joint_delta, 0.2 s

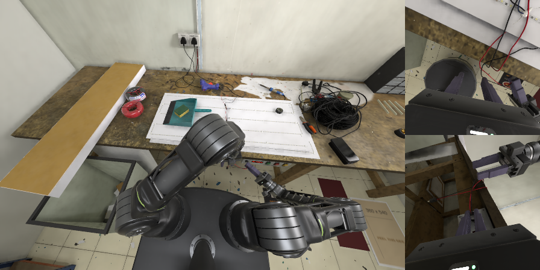R joints 79 83 15 86 -132 -74 -82, 398 -255 725, 64 76 7, -1 -9 100, 12. L joints -64 62 -26 107 19 30 41, 366 -111 785, 0 0 -100, 18 -98 0, 50. Torso joints 578. Camera 42 5 1575, 55 6 -83, 10 -99 0

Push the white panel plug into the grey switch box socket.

R500499499501500502500520
